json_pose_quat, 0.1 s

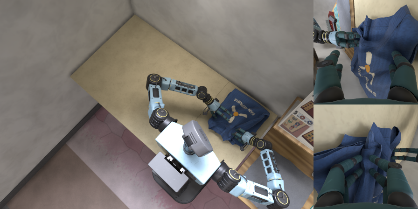R 386 -128 45, -1 70 -72, -1 72 70, 14, tips 19 -15 131, 19 15 131, -19 15 131, -19 -15 131. L 402 9 103, 4 -82 -57, -3 57 -82, 112, tips 18 66 131, 19 -66 131, -19 -66 131, -19 66 131. Base. Camera -130 -108 1700, 18 29 -94, 69 -72 -9
{"right": {"position": [0.386, -0.128, 0.045], "rotation": [0.001, 0.005, -0.927, -0.375], "gripper": 0.014, "thumb": [0.019, -0.015, 0.131], "index": [0.019, 0.015, 0.131], "middle": [-0.019, 0.015, 0.131], "ring": [-0.019, -0.015, 0.131]}, "left": {"position": [0.402, 0.009, 0.103], "rotation": [0.012, -0.025, 0.887, -0.461], "gripper": 0.112, "thumb": [0.018, 0.066, 0.131], "index": [0.019, -0.066, 0.131], "middle": [-0.019, -0.066, 0.131], "ring": [-0.019, 0.066, 0.131]}, "base": [0.000, 0.000, 0.000]}

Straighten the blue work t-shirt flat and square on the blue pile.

{"right": {"position": [0.385, -0.121, 0.044], "rotation": [0.003, 0.005, -0.926, -0.378], "gripper": 0.016, "thumb": [0.019, -0.017, 0.132], "index": [0.019, 0.014, 0.131], "ring": [-0.019, -0.018, 0.132]}, "left": {"thumb": [0.019, 0.067, 0.130], "ring": [-0.019, 0.068, 0.130]}}
